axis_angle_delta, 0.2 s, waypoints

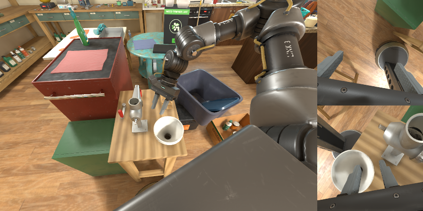R 408 -190 198, -19 46 -87, 93 37 0, 38. L 384 462 353, 0 0 -100, 0 -100 0, 110. Base. Head -28 50. Camera 118 -37 606, 57 -31 -76, -48 -88 0

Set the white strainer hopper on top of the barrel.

right position: 0.1 -0.1 -4.1; rotation: -0.09 -0.32 -0.94 0.1; gripper: 3.0
left position: 0.1 0.0 0.0
